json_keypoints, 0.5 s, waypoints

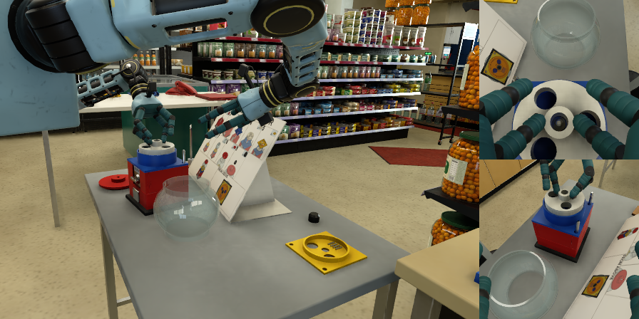R 444 -134 266, -22 81 -54, 97 25 0, 112, tips 19 -74 127, 19 73 127, -19 73 127, -19 -74 127. L 398 77 200, -12 -68 -72, -98 18 -1, 46, tips 19 31 131, 19 -31 131, -19 -20 130, -19 21 130. Base. Camera -136 -734 432, 70 65 -30, 69 -72 3
{"right": {"points": [470.0, -231.2, 331.2, 380.4, -150.4, 266.5, 507.8, -116.9, 266.1], "thumb": [18.8, -73.6, 126.8], "index": [18.6, 73.2, 126.9], "middle": [-18.6, 73.1, 126.7], "ring": [-18.6, -73.9, 127.0]}, "left": {"points": [412.1, 158.9, 286.2, 365.6, 82.9, 199.3, 430.7, 71.1, 199.9], "thumb": [18.6, 31.3, 130.8], "index": [18.6, -31.0, 131.2], "middle": [-18.6, -20.2, 130.0], "ring": [-18.6, 20.7, 129.9]}, "base": [0.0, 0.0, 0.000]}

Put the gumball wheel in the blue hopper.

{"right": {"points": [470.1, -230.6, 331.4, 380.5, -149.8, 266.7, 507.9, -116.3, 266.4], "middle": [-18.6, 72.9, 127.2], "ring": [-18.6, -72.8, 127.5]}, "left": {"points": [412.0, 158.4, 270.7, 365.8, 82.6, 183.5, 430.6, 71.4, 183.7], "thumb": [18.6, 31.1, 131.2], "index": [18.6, -30.7, 131.3], "middle": [-18.6, -4.7, 124.2], "ring": [-18.6, 5.2, 124.1]}, "base": [0.2, 0.0, 0.000]}
